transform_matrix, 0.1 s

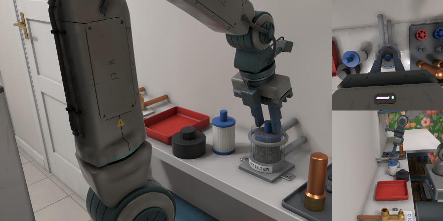R 430 1 114, 32 0 -95, 0 -100 0, 32. Camera -192 -406 449, 59 71 -38, 75 -66 -6
matrix: 0.946 -0.001 0.324 0.430 -0.001 -1.000 -0.001 0.001 0.324 0.000 -0.946 0.114; gripper: 0.032

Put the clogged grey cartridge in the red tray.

matrix: 0.946 -0.002 0.325 0.431 -0.002 -1.000 -0.001 0.001 0.325 0.000 -0.946 0.112
